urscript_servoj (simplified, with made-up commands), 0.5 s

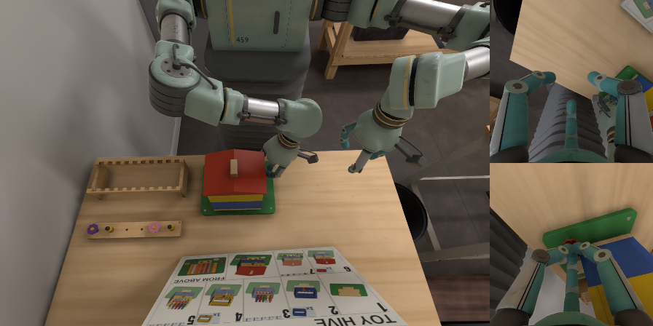R joints 95 -6 -109 94 -122 105 -74, 416 52 49, 10 -28 -96, 75 -61 26, 0, tips 0 -5 146, 7 5 147, -6 5 148. L joints 103 53 -91 115 -119 117 0, 435 262 189, 0 0 -100, 92 -40 0, 57, tips 0 37 147, 31 -18 146, -32 -18 147. Torso joints 320. Base. Camera 734 23 705, -46 -6 -89, -7 100 -3
right: servoj([1.6657, -0.1093, -1.9018, 1.6442, -2.1365, 1.8352, -1.2846])
right: rq_move(255)
right: set_thumb([0.000, -0.005, 0.146])
right: set_index([0.007, 0.005, 0.147])
right: set_middle([-0.006, 0.005, 0.148])
left: servoj([1.7967, 0.9237, -1.5925, 2.0087, -2.0699, 2.0418, -0.0059])
left: rq_move(152)
left: set_thumb([0.000, 0.037, 0.147])
left: set_index([0.031, -0.018, 0.146])
left: set_middle([-0.032, -0.018, 0.147])
set_torso([0.320])
set_base([0.000, 0.000, 0.0000])

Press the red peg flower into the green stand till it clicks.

right: servoj([1.6619, -0.1093, -1.9075, 1.6382, -2.1353, 1.8299, -1.2888])
right: rq_move(195)
right: set_thumb([0.000, 0.017, 0.132])
right: set_index([-0.021, -0.011, 0.124])
right: set_middle([0.023, -0.013, 0.123])
left: servoj([1.7960, 0.9201, -1.5943, 2.0011, -2.0700, 2.0416, -0.0101])
left: set_index([0.032, -0.018, 0.146])
